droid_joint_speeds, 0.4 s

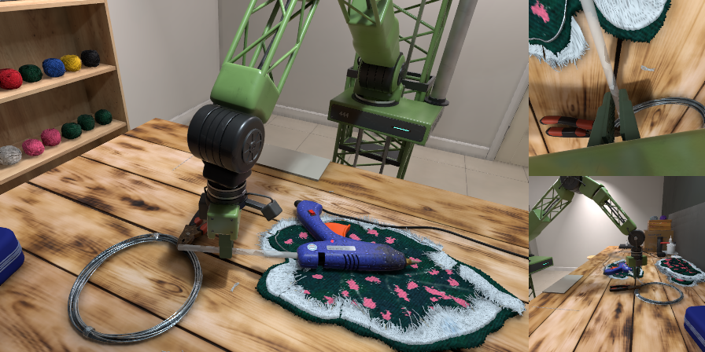R joints -2 51 87 -2 41 -119, 970 20 23, 1 -2 -100, 85 52 0, 9. Torso joints 540. Base. Camera 1328 317 490, -72 -45 -53, -55 84 4

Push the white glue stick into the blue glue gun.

[-0.11, -0.04, 0.14, 0.07, -0.07, 0.05, 1.00, 0.000, 0.000, 0.000, 0.000]
